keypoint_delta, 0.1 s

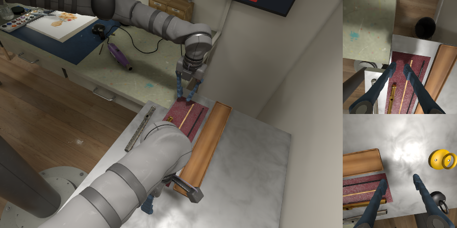R 25 585 182, -1 100 -2, -45 -3 -89, 80. L 123 591 572, 0 100 0, 89 0 -45, 23. Camera 1445, 9 78 62, 99 -12 0

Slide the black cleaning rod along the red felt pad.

R500514502 L500513500
